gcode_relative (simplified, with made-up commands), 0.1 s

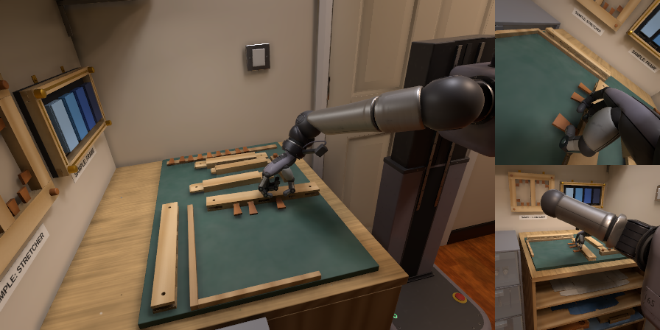R 60 -605 43, 27 -3 -96, -8 -100 1, 15, tips 14 20 91, 14 59 91, 6 36 62, -8 34 55. Base. Camera 620 -771 449, -87 15 -46, 21 98 -8

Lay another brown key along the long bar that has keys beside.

G91 G1 X0.8 Y-11.8 Z3.6 A0.5 B3.0 C0.1 S12.5
M100 (middle) -1.0 -0.1 0.7
M100 (ring) 0.0 -1.2 0.4
